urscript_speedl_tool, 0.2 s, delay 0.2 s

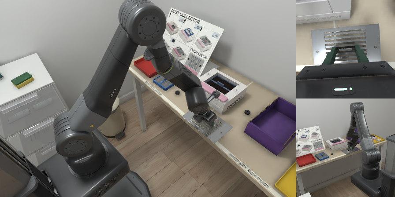R 222 747 565, 35 90 27, 61 0 -79, 52. Camera 765, -5 72 70, 100 7 0

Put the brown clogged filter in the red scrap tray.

speedl(in_tool([0.121, -0.027, -0.115, 0.00, 0.00, 0.00]), a=5)
rq_move(126)
